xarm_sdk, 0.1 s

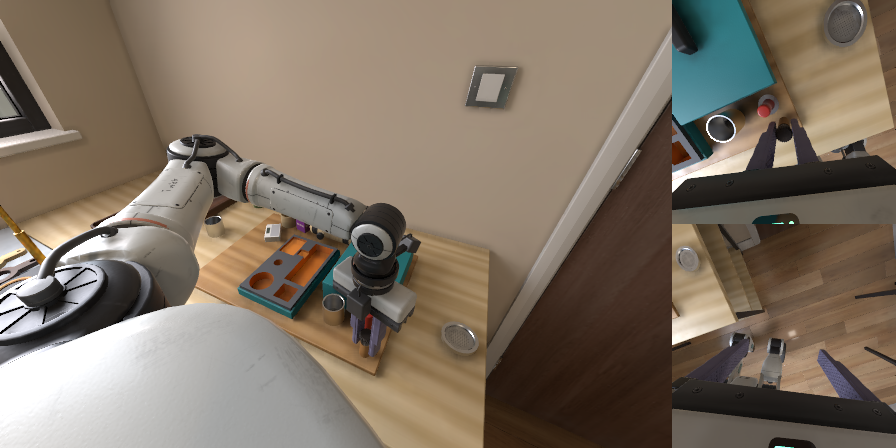R 336 -160 1002, 0 0 -100, 0 -100 0, 128. L 335 269 811, 0 0 -100, 21 -98 0, 27. Base. Head 54 34. Camera 122 72 1276, 48 67 -57, 81 -58 0
right.set_servo_cartesian([336.2, -159.9, 1001.9, -180.0, 0.0, 0.0])
right.set_gripper_position(850)
left.set_servo_cartesian([334.7, 269.4, 810.6, 180.0, -0.1, 12.1])
left.set_gripper_position(180)
base.move(0.0, 0.0, 0.0)
head.move(54.3, 34.4)

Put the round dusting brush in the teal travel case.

left.set_servo_cartesian([334.7, 269.4, 818.6, 180.1, -0.1, 12.1])
left.set_gripper_position(129)
head.move(54.1, 34.5)
